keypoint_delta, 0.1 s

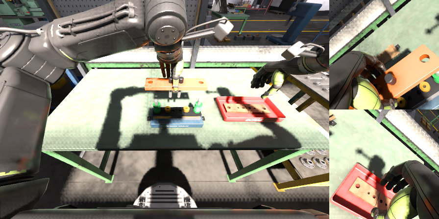R 357 258 330, 1 100 0, 1 0 100, 44, tips 15 17 125, 22 77 125, 4 76 125, -13 77 122, -27 79 109. L 39 225 332, 7 100 -1, -9 0 -100, 48, tips 16 -17 124, 21 -81 125, 4 -80 125, -12 -78 121, -28 -76 109. Base. Head 0 48. Camera 438, 0 74 67, 100 0 0

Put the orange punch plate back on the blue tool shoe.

R500500500499500495499500504t500500500i500500500m500500500r500500500l500500500 L515520498502500514500500486t503459486i499524496m500514497r500506499l500500500 B500500500 E500499
